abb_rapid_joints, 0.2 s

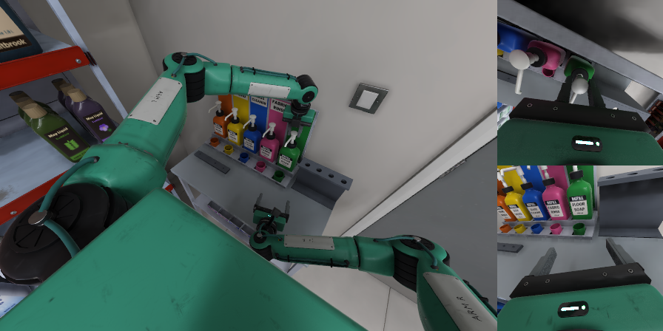R joints 57 0 -117 102 -20 -94 -72, 463 145 107, 92 25 -29, 26 -96 0, 100. L joints 96 31 -106 78 90 -73 59, 724 201 251, 15 2 -99, 20 -98 1, 30. Torso joints 705. Base. Camera 121 44 732, 54 35 -76, 55 -84 0
T_ROB_R: MoveAbsJ [57.3,0.5,-117.0,101.7,-20.4,-94.3,-72.2], vmax, fine, tool0;
T_ROB_R: g_MoveTo 100.0;
T_ROB_L: MoveAbsJ [95.6,31.2,-106.2,78.3,90.1,-73.0,59.2], vmax, fine, tool0;
T_ROB_L: g_MoveTo 30.2;
Set_torso [705.4];
Set_base [0.0,0.0,0.0];

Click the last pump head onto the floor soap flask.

T_ROB_L: MoveAbsJ [95.3,31.3,-106.2,78.2,90.0,-72.8,59.0], vmax, fine, tool0;
T_ROB_L: g_MoveTo 52.2;
Set_base [0.0,0.1,0.0];
